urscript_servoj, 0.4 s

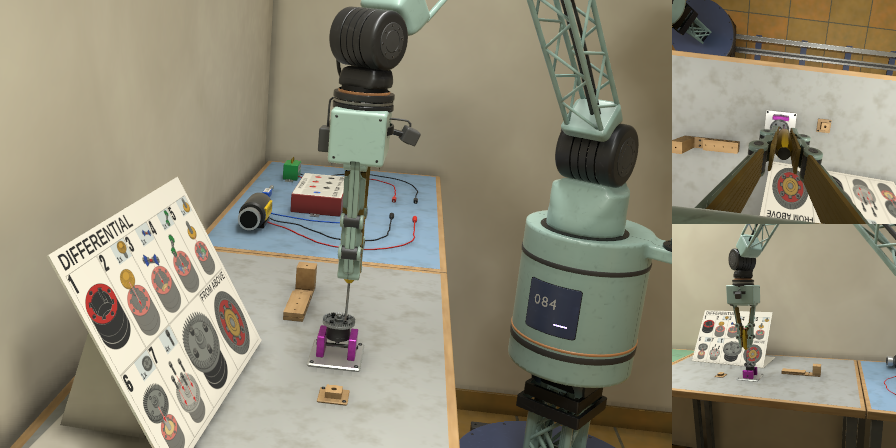R joints 1 37 90 0 53 -124, 858 -16 168, 0 0 -100, 84 55 0, 21. Torso joints 50. Base. Camera 1839 758 584, -74 -61 -28, -65 76 7
servoj([0.0200, 0.6417, 1.5707, 0.0005, 0.9302, -2.1729])
rq_move(225)
set_torso([0.050])
set_base([0.000, 0.000, 0.0000])

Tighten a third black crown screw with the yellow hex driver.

servoj([0.0208, 0.6442, 1.5758, 0.0014, 0.9220, -2.4508])
rq_move(255)
set_base([0.000, 0.000, 0.0002])
